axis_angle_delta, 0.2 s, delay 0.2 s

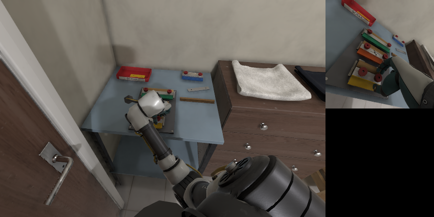R 448 -350 56, 0 0 -100, 56 -83 0, 37, tips 15 20 124, 24 72 125, 6 72 125, -10 41 65, -21 39 59. Base. Head -39 44. Camera 69 -56 611, 53 -45 -72, -63 -77 2

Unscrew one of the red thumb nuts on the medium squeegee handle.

position: 0.0 0.0 0.8; thumb: 0.0 0.0 0.0; index: 0.0 0.1 0.0; middle: 0.0 0.1 0.0; ring: 0.0 0.0 0.1; little: 0.0 0.0 0.1
base: 0.0 0.0 0.0
head: 0.1 0.0
